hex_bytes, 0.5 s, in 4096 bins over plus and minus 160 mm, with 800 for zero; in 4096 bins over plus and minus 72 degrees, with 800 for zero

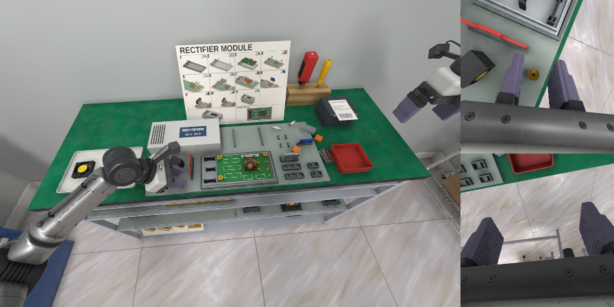R 462 305 317, 0 100 0, 100 0 9, 94. L -160 511 244, 57 80 20, 31 2 -95, 32. Camera 587, 0 84 55, 100 0 0

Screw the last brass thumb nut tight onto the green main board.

8007FF8008008008000007BB7FA8377CF460846A90
